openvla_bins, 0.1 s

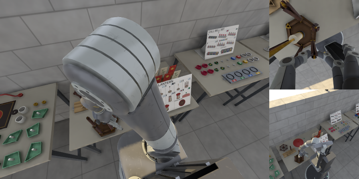R -177 212 728, 6 60 80, 98 12 -16, 16, tips 0 -21 175, 30 100 175, 0 18 177, -30 98 176. Base. Camera 1680, 0 -58 -81

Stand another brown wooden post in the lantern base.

128 128 128 128 128 128 3 128 128 128 128 128 128 128 128 128 128 128 128 128 128 128
